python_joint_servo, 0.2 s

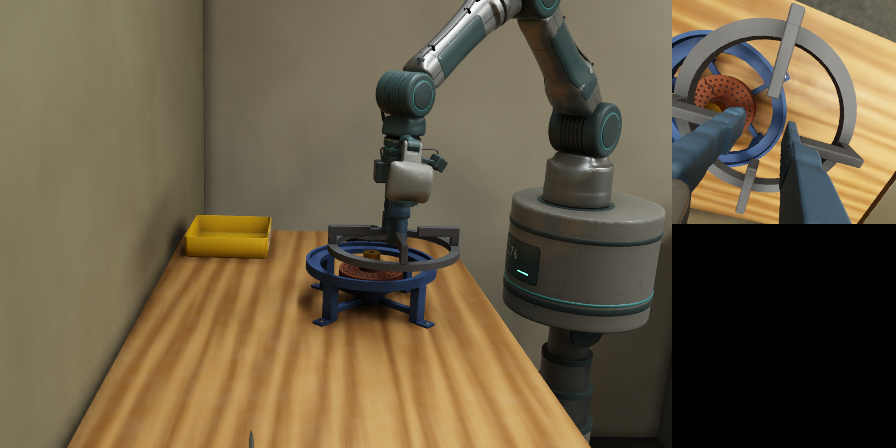R joints -28 41 84 0 54 39, 587 296 173, 0 1 -100, 19 98 1, 48. Torso joints 250. Camera 1029 1441 522, -27 -93 -26, -96 27 4
arm.servo_j([-0.486, 0.711, 1.475, 0.008, 0.946, 0.673])
arm.gripper.move(0.048)
torso.move(0.250)

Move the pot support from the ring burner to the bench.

arm.servo_j([-0.565, 0.763, 1.362, 0.003, 1.006, 0.753])
arm.gripper.move(0.056)
